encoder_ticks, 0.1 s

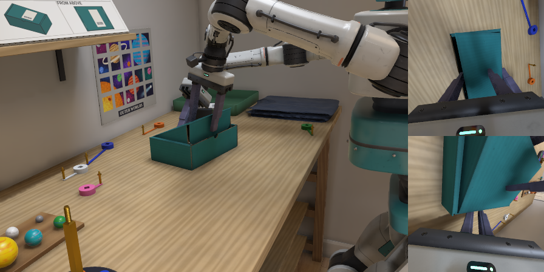R joints 82 16 -87 34 -57 68 19, 667 -67 849, 10 64 -76, 13 75 64, 13. L joints 111 6 -115 76 -75 66 -35, 557 -7 905, 24 -4 -97, 95 -19 24, 71. Torso joints 296. Base. Camera 65 983 1216, 42 -85 -31, -90 -43 -4
2982,2227,1056,2434,1402,2822,2259,13,3316,2111,739,2911,1198,2803,1645,71,296,0,0,2048

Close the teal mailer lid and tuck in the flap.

2982,2224,1057,2429,1403,2825,2256,13,3319,2121,740,2942,1206,2811,1660,70,296,0,0,2048
